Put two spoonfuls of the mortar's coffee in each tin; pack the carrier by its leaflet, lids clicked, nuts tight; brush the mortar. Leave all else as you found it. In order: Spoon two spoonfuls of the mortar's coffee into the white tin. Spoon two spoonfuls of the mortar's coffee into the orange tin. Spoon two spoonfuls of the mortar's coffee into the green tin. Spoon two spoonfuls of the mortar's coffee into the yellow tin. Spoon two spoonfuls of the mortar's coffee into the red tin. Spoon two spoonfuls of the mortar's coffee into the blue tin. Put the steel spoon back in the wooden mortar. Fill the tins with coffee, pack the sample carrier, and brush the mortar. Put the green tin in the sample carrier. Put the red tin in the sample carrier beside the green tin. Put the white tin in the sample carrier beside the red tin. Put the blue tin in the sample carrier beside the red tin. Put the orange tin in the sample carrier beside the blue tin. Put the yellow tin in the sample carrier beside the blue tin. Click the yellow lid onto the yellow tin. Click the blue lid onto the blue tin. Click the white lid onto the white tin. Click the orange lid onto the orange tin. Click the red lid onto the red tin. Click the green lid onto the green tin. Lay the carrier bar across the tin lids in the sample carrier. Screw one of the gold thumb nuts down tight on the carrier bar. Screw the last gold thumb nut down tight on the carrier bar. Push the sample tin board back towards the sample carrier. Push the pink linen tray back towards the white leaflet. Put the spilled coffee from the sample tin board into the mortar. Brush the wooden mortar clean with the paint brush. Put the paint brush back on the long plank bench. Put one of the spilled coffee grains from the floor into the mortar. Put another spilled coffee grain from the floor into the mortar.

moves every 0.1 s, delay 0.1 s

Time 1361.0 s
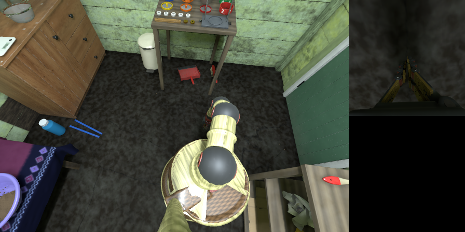C564 R582856385499600500404499528003e570688352 E475564

hold
hold
hold
B504497498
B511492493
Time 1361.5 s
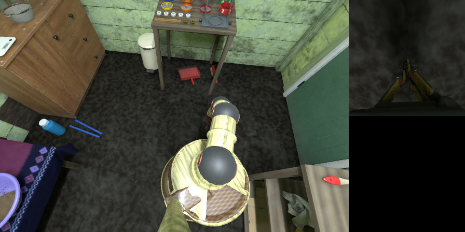C564 R582856386500600500404500529003e570688353 E475564

B520485486
B528479480
B534474475
B539471472
B541470471
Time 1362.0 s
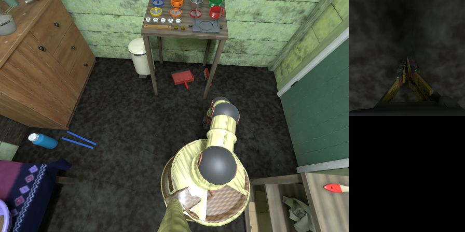C564 R582856386500600500404500528003e569689350 E475564

B540470472
B536473475
B531477478
B523483483
B514489490
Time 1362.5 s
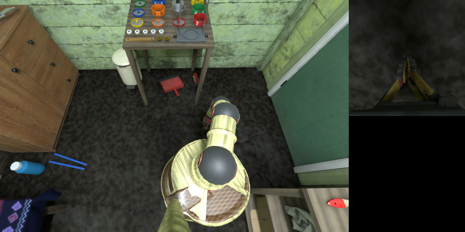C565 R582856384500600500404500528003e570688351 E475564

hold
hold
hold
hold
hold
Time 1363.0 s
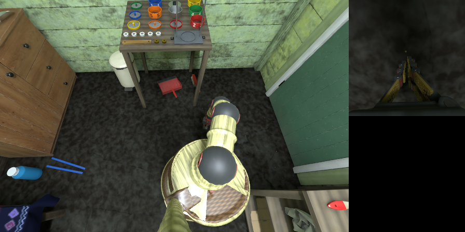C564 R582856385500600500404500529003e570688352 E475564

hold
R498506498
R496514497
R495521495
R497522497
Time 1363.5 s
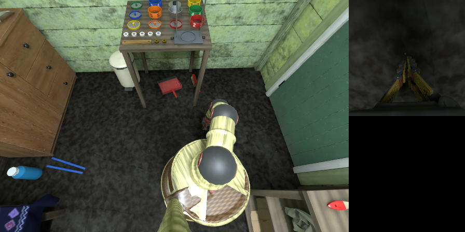C564 R581862384500600500404500528003e569695349 E475564

R498519498
R499513500
R500505501
hold
hold
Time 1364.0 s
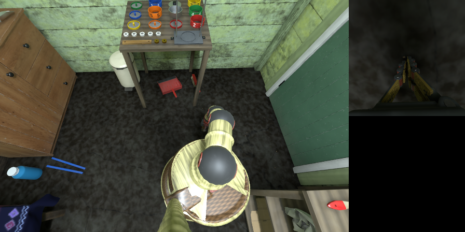C564 R581868384500600500404500528003e567703345 E475564

R500500499500500500525
hold
hold
hold
hold
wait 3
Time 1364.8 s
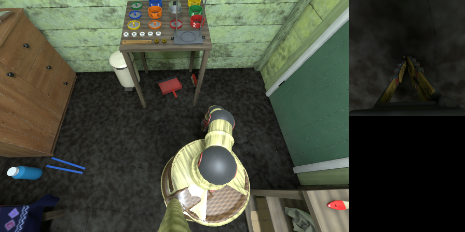C564 R581868384500600500404500528024e567703345 E475564

hold
R499498499
R499495499
R500495494
R500496487
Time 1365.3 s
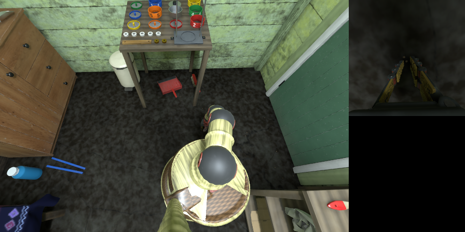C564 R580868383500600500404500528028e568701346 E475564

R500499489
R500503495
R500503500
hold
hold
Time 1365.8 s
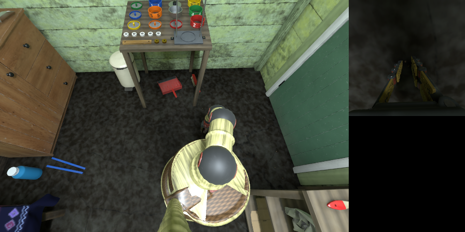C564 R580868381500600500404500529028e568701346 E475564

R500500500
R500497500
R500497501500504500500
R500497501500508500500
R500497501501510500500
R500498501501510500500
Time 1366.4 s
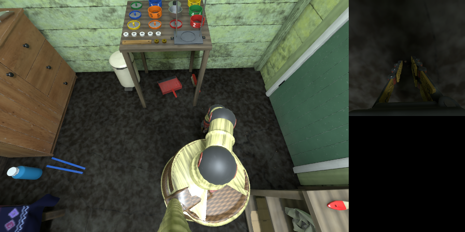C564 R580867380500600500407500536028e568700346 E475564

R500501501500506500500
R500503500
hold
hold
R500502500500500500490
